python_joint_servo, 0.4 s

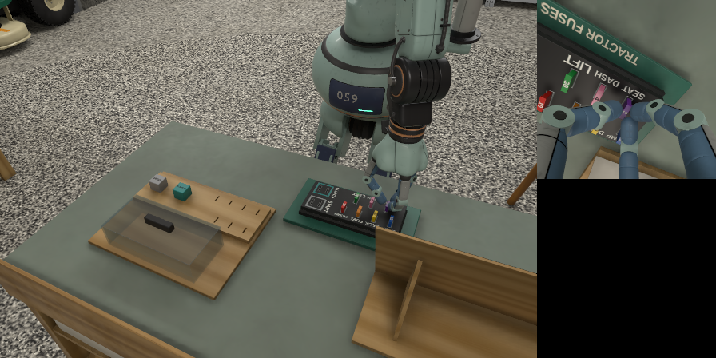R joints -22 37 116 -15 18 -53, 399 169 807, 6 -1 -100, 2 100 0, 9, tips 0 -13 144, 9 8 144, -8 8 144. Torso joints 281. Base. Camera 1005 218 1354, -68 -35 -65, -43 90 -4
arm.servo_j([-0.390, 0.650, 2.019, -0.255, 0.307, -0.923])
arm.gripper.move(0.009)
arm.move_thumb(0.000, -0.013, 0.144)
arm.move_index(0.009, 0.008, 0.144)
arm.move_middle(-0.008, 0.008, 0.144)
torso.move(0.281)
base.move(0.000, 0.000, 0.000)

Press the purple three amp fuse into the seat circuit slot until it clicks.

arm.servo_j([-0.361, 0.637, 1.980, -0.101, 0.406, -1.112])
arm.gripper.move(0.018)
arm.move_thumb(0.000, -0.016, 0.146)
arm.move_index(0.014, 0.009, 0.146)
arm.move_middle(-0.014, 0.009, 0.146)
